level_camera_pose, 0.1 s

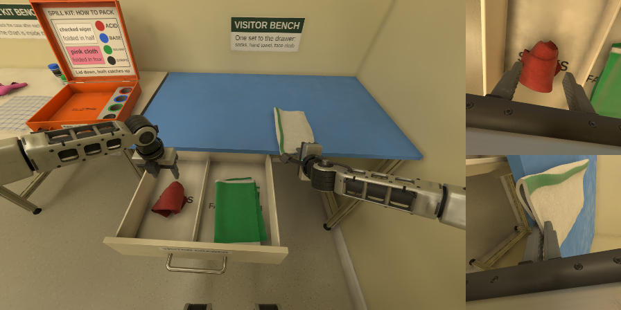R 238 482 449, 5 50 87, 3 -87 50, 4. L -224 503 366, 1 100 9, 100 0 -6, 62. Base. Head 0 48. Camera 1295, 0 74 67, 100 0 0
R559620362505550587503413550004 L444626341501600509600500494062 B500500500 E500500

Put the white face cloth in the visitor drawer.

R559619362504551586503414551000 L444625340501600509600500494062
